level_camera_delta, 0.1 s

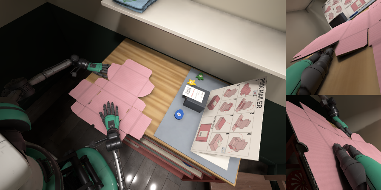R -148 842 297, -9 92 37, -23 -38 90, 32, tips 55 104 75, 28 146 93, 4 156 99, -18 147 95, -40 122 85. L -219 845 621, 47 88 -6, -88 47 11, 29, tips 55 -104 74, 26 -144 96, 4 -152 105, -18 -145 97, -40 -123 85. Base. Camera 1640, 5 87 50, 100 -6 0

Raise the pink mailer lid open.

R501510497495500500485t500500500i500498500m500490511r500494507l500499501 L500500500500500500499t501500500i500500499m500500498r500500500l500500499 B500500500
